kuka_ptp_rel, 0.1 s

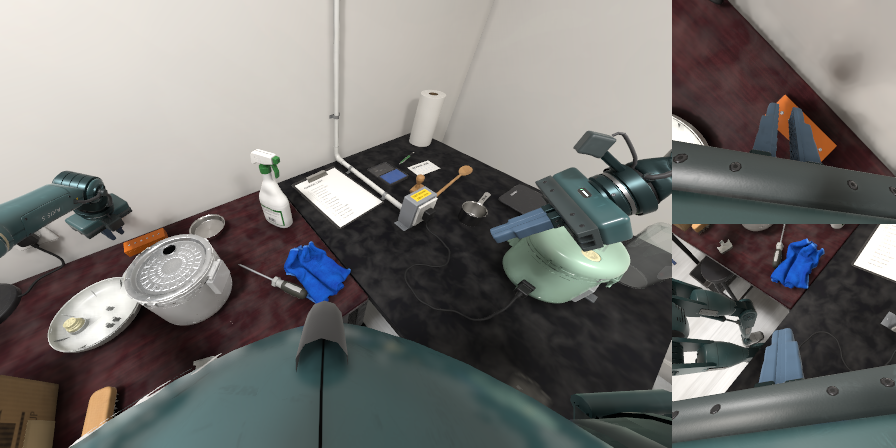R joints 85 97 -83 122 -49 68 -63, 336 -287 296, 11 70 -71, 99 -17 -1, 0. L joints 69 53 -82 44 -116 62 64, 554 615 87, 17 39 -90, 91 -42 -1, 13. Torso joints 403. Base. Head -2 47. Camera 109 -3 580, 68 -3 -74, -4 -100 0

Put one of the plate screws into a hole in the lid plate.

R: GRIP(3.1)
L: PTP_REL {A1 -0.11, A2 -0.23, A3 0.00, A4 -0.39, A5 0.05, A6 -0.20, A7 -0.10}
